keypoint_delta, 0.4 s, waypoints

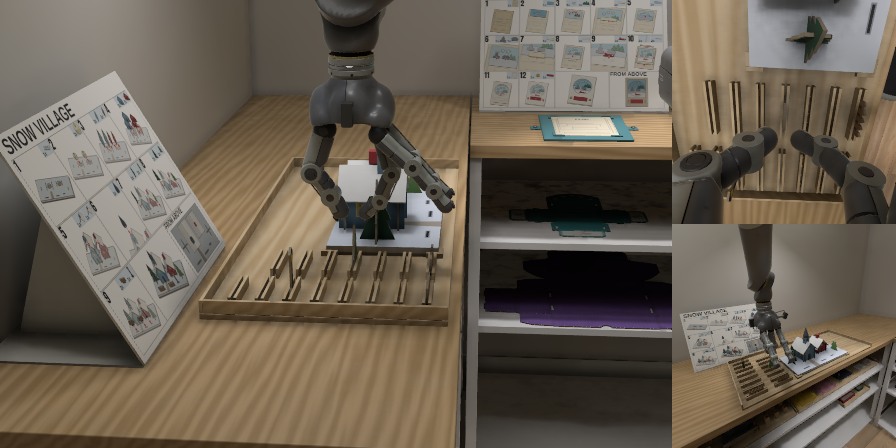R 15 427 1413, 0 100 0, 99 0 -12, 12, tips 0 -19 176, 30 123 159, 0 17 178, -30 124 157. Base. Camera 531, -1 31 95, 100 2 0

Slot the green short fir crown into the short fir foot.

R501506500506499498492499500t500502500i500502498m500496499r500500500 B500500500
